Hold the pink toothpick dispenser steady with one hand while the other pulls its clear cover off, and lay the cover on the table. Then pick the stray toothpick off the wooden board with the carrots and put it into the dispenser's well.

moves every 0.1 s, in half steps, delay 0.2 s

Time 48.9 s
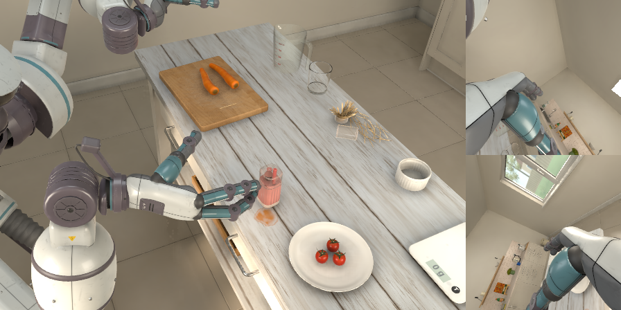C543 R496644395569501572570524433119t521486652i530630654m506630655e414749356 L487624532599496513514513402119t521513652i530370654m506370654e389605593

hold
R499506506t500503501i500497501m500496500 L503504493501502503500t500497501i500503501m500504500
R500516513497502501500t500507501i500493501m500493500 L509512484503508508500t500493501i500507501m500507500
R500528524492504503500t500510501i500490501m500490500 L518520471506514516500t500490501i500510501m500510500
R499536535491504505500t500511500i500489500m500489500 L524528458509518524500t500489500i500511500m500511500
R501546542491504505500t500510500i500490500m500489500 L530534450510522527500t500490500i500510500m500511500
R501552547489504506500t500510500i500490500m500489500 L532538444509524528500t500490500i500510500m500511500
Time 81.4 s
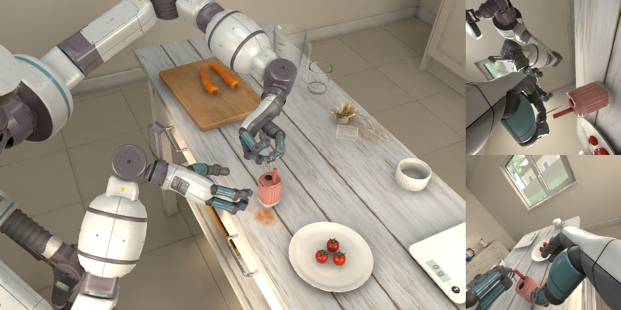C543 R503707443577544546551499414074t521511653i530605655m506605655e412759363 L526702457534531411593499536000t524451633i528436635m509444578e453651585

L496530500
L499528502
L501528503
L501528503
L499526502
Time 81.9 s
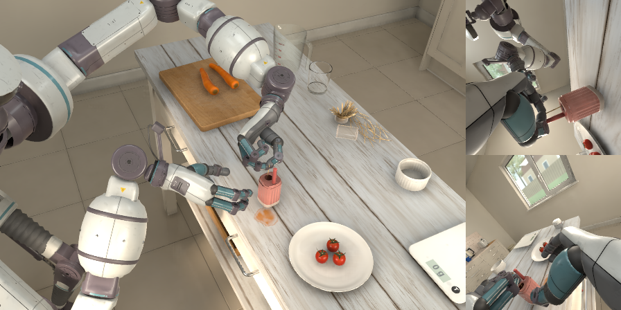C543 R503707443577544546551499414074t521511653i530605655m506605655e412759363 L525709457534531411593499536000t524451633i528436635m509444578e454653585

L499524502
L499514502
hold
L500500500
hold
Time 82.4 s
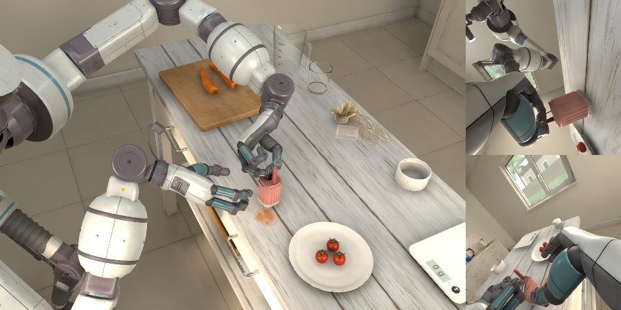C543 R503707443577544546551499414074t521511653i530605655m506605655e412759363 L525714458534531411593499536000t524451633i528436635m509444578e455656585

Lt501494496i501505497
Lt500498499i500502499
Lt500501500i500499500
hold
Lt500502500
Li500498500
Lt500505500i499493500m500501506
Lt500508500i498490500m500502509
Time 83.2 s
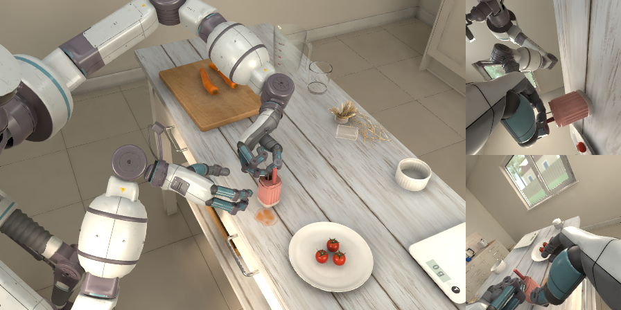C543 R503707443577544546551499414074t521511653i530605655m506605655e412759363 L525714458534531411593499536000t524452633i528435635m509444578e455656585

Li498491500m500501510
Lt500504500i499495500m500502506
Lm500501504
Lt500499500m500500503
L499496502
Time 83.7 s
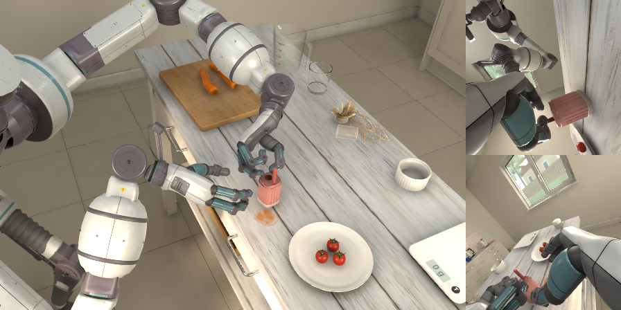C543 R503707443577544546551499414074t521511653i530605655m506605655e412759363 L525714458534531411593499536004t524460633i526425635m509447590e455656585

L498482505m500499502
L495464515
L488446532
L479436550m500500501
L472438566
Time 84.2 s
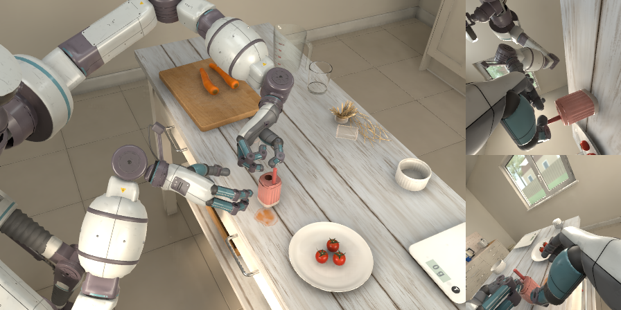C543 R503707443577544546551499414074t521511653i530605655m506605655e412759363 L524709460535531411593498536003t524459633i526424635m509446592e453655587

L470448576
L472460575
L476474566
L481484551
L486490535
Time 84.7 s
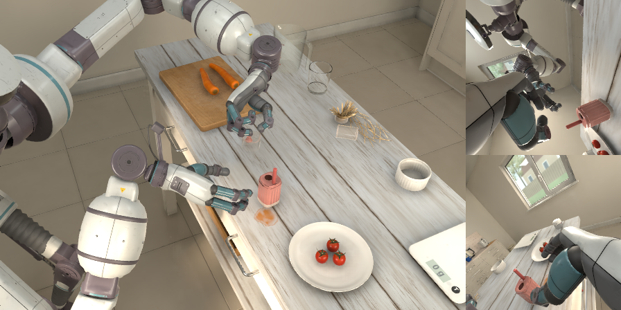C543 R503707443577544546551499414074t521511653i530605655m506605655e412759363 L516694480535530411593498536003t524459633i526424635m509446593e437656603

L493496516
L498498504
hold
hold
L500500500
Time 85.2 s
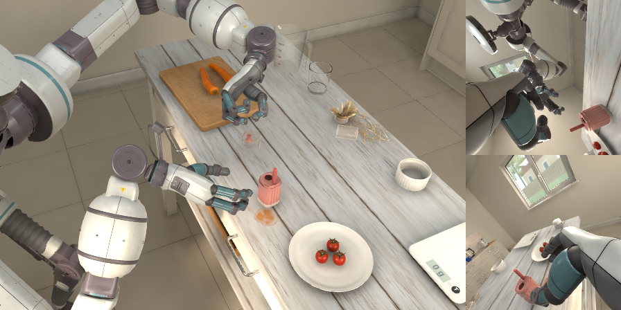C543 R503707443577544546551499414074t521511653i530605655m506605655e412759363 L514693485534530411593499536003t524459633i526424635m509446593e434658607

hold
hold
hold
hold
hold
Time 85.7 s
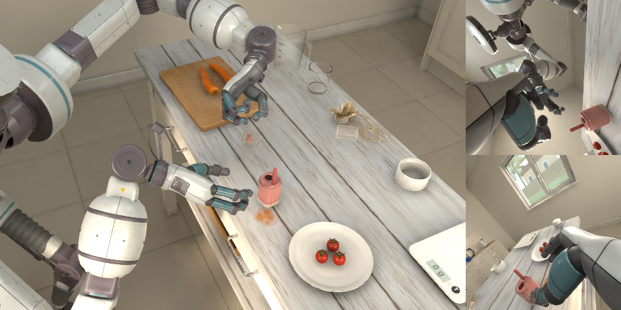C543 R503707443577544546551499414074t521511653i530605655m506605655e412759363 L514693485534531411593499536003t524459633i526424635m509446593e434658607

hold
hold
hold
hold
hold
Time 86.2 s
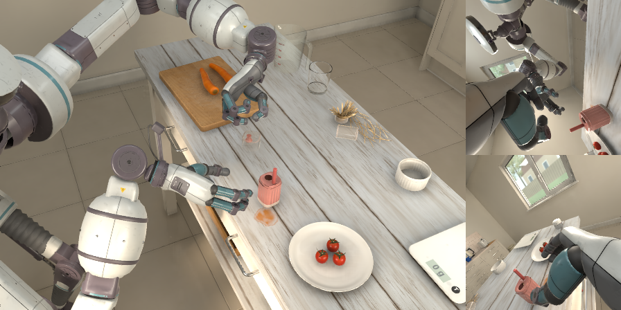C543 R503707443577544546551499414074t521511653i530605655m506605655e412759363 L514693485534531411593499536003t524459633i526424635m509446593e434658607

done
